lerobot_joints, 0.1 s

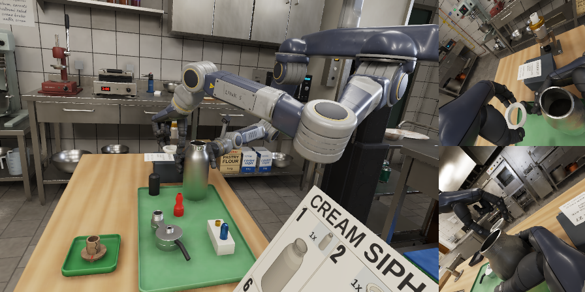R joints 89 24 -122 101 35 -6 69, 476 4 956, 27 95 -17, 96 -28 0, 89, tips 15 -3 125, 21 104 125, 4 98 126, -12 98 122, -28 98 106. L joints 26 75 -75 79 79 -65 -13, 555 14 1016, 1 0 -100, -49 87 0, 46, tips 15 -16 124, 24 -76 125, 6 -76 125, -10 -43 57, -22 -42 51. Torso joints 622. Base. Camera 664 758 1266, -30 -90 -30, -95 29 9
{"right_j1.pos": 88.6, "right_j2.pos": 23.8, "right_j3.pos": -122.3, "right_j4.pos": 100.6, "right_j5.pos": 34.8, "right_j6.pos": -5.6, "right_j7.pos": 69.1, "right_grip.pos": 93, "right_thumb_x.pos": 15.3, "right_thumb_y.pos": -3.1, "right_thumb_z.pos": 125.1, "right_index_x.pos": 21.3, "right_index_y.pos": 103.9, "right_index_z.pos": 124.9, "right_middle_x.pos": 4.1, "right_middle_y.pos": 97.6, "right_middle_z.pos": 125.6, "right_ring_x.pos": -12.4, "right_ring_y.pos": 98.2, "right_ring_z.pos": 121.6, "right_little_x.pos": -27.8, "right_little_y.pos": 98.2, "right_little_z.pos": 105.5, "left_j1.pos": 26.1, "left_j2.pos": 74.7, "left_j3.pos": -74.8, "left_j4.pos": 78.7, "left_j5.pos": 79.4, "left_j6.pos": -64.8, "left_j7.pos": -13.2, "left_grip.pos": 47, "left_thumb_x.pos": 15.3, "left_thumb_y.pos": -15.8, "left_thumb_z.pos": 124.5, "left_index_x.pos": 23.7, "left_index_y.pos": -76.5, "left_index_z.pos": 125.1, "left_middle_x.pos": 6.0, "left_middle_y.pos": -76.3, "left_middle_z.pos": 125.3, "left_ring_x.pos": -9.8, "left_ring_y.pos": -42.5, "left_ring_z.pos": 56.9, "left_little_x.pos": -21.6, "left_little_y.pos": -41.6, "left_little_z.pos": 51.4, "t1.pos": 622.5, "forward.pos": 0.0, "left.pos": 0.0, "turn_left.pos": 0.0}

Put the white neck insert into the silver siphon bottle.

{"right_j1.pos": 88.6, "right_j2.pos": 23.8, "right_j3.pos": -122.2, "right_j4.pos": 100.8, "right_j5.pos": 34.7, "right_j6.pos": -5.8, "right_j7.pos": 69.1, "right_grip.pos": 90, "right_thumb_x.pos": 15.2, "right_thumb_y.pos": -1.7, "right_thumb_z.pos": 124.9, "right_index_x.pos": 21.3, "right_index_y.pos": 104.4, "right_index_z.pos": 125.0, "right_middle_x.pos": 4.1, "right_middle_y.pos": 94.1, "right_middle_z.pos": 125.6, "right_ring_x.pos": -12.4, "right_ring_y.pos": 94.4, "right_ring_z.pos": 121.7, "right_little_x.pos": -27.8, "right_little_y.pos": 96.9, "right_little_z.pos": 106.2, "left_j1.pos": 27.8, "left_j2.pos": 77.1, "left_j3.pos": -74.1, "left_j4.pos": 88.2, "left_j5.pos": 78.8, "left_j6.pos": -68.0, "left_j7.pos": -4.4, "left_grip.pos": 32, "left_thumb_x.pos": 15.4, "left_thumb_y.pos": -20.7, "left_thumb_z.pos": 124.5, "left_index_x.pos": 23.5, "left_index_y.pos": -74.5, "left_index_z.pos": 125.2, "left_middle_x.pos": 6.0, "left_middle_y.pos": -73.8, "left_middle_z.pos": 125.3, "left_ring_x.pos": -9.8, "left_ring_y.pos": -42.0, "left_ring_z.pos": 58.6, "left_little_x.pos": -21.5, "left_little_y.pos": -40.9, "left_little_z.pos": 53.2, "t1.pos": 621.8, "forward.pos": 0.0, "left.pos": 0.1, "turn_left.pos": 0.0}
